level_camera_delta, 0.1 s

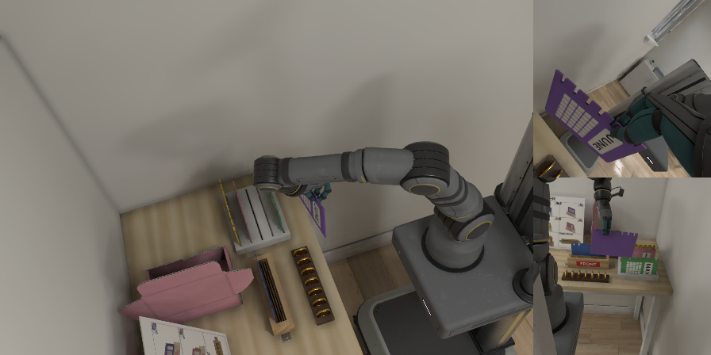R -14 1114 711, 0 100 0, 91 0 41, 0, tips 13 32 105, 17 43 106, 3 44 105. Base. Camera 2195, -10 82 57, 99 12 0

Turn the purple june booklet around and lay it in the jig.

R494509484500478499500t501509497i500493498m500498499 B500500500
